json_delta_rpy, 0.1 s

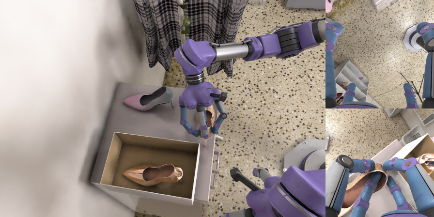R 683 -369 1024, 22 62 -76, 87 -48 -13, 40, tips 0 -29 178, 24 0 178, 0 31 178, -9 1 178. L 736 -47 1192, 0 0 -100, -47 -88 0, 195, tips 0 110 179, 110 0 179, 0 -110 179, -110 0 179. Camera 917 -69 1949, -15 -44 -89, -84 53 -12

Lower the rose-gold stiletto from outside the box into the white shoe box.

{"right": {"position": {"x": 0.5, "y": -0.8, "z": 9.0}, "grip": 0.13}}
